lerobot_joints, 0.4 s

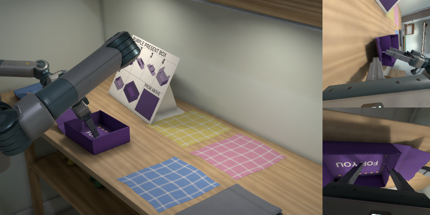R joints 115 11 -120 124 -116 57 -46, 548 41 832, 45 18 -88, 13 96 26, 99. L joints 76 60 -86 96 -39 61 9, 568 205 841, -11 -86 -50, -6 -50 87, 0. Torso joints 564. Base. Camera -564 -1524 1754, 64 65 -41, 71 -71 -3
{"right_j1.pos": 114.6, "right_j2.pos": 10.5, "right_j3.pos": -120.2, "right_j4.pos": 123.6, "right_j5.pos": -116.3, "right_j6.pos": 57.5, "right_j7.pos": -45.8, "right_grip.pos": 77, "left_j1.pos": 75.7, "left_j2.pos": 60.3, "left_j3.pos": -85.8, "left_j4.pos": 96.2, "left_j5.pos": -38.5, "left_j6.pos": 61.1, "left_j7.pos": 8.5, "left_grip.pos": 0, "t1.pos": 564.3, "forward.pos": 0.0, "left.pos": 0.0, "turn_left.pos": 0.0}

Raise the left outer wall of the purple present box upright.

{"right_j1.pos": 114.1, "right_j2.pos": 10.7, "right_j3.pos": -120.3, "right_j4.pos": 123.6, "right_j5.pos": -117.0, "right_j6.pos": 57.2, "right_j7.pos": -45.5, "right_grip.pos": 78, "left_j1.pos": 77.8, "left_j2.pos": 57.3, "left_j3.pos": -88.3, "left_j4.pos": 101.0, "left_j5.pos": -41.2, "left_j6.pos": 54.8, "left_j7.pos": 14.1, "left_grip.pos": 2, "t1.pos": 565.0, "forward.pos": 0.0, "left.pos": 0.0, "turn_left.pos": 0.0}
